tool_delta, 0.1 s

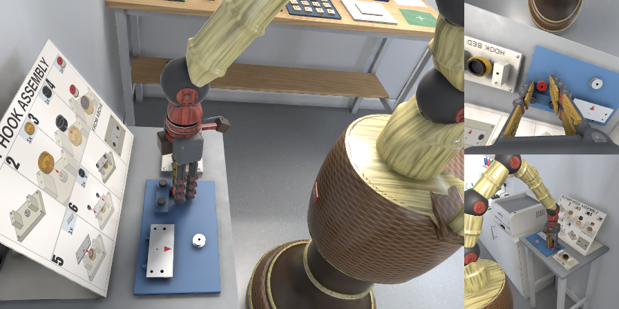R -31 622 493, 0 100 0, 42 0 -91, 37. Camera 658, 10 71 69, 99 -13 0

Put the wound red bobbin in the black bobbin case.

R500500500500500500484
